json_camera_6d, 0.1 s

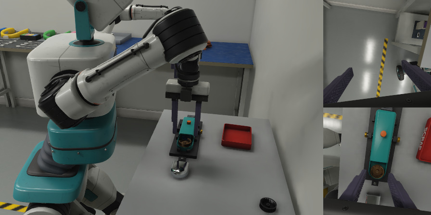R 78 75 958, -1 90 43, 98 10 -18, 57. L 64 -174 1388, -1 90 43, 7 43 -90, 128. Base. Camera 1373, 1 -90 -43
{"right": {"position": [0.078, 0.075, 0.958], "rotation": [0.202, -0.417, 0.886, 0.979, 0.097, -0.177], "gripper": 0.057}, "left": {"position": [0.064, -0.174, 1.388], "rotation": [0.997, -0.023, 0.070, 0.073, 0.425, -0.902], "gripper": 0.128}, "base": [0.000, 0.000, 0.000]}

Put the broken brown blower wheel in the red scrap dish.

{"right": {"position": [0.077, 0.089, 0.964], "rotation": [0.201, -0.417, 0.886, 0.979, 0.097, -0.177], "gripper": 0.057}, "left": {"position": [0.064, -0.174, 1.388], "rotation": [0.997, -0.022, 0.070, 0.073, 0.425, -0.902], "gripper": 0.128}, "base": [0.000, 0.000, 0.000]}
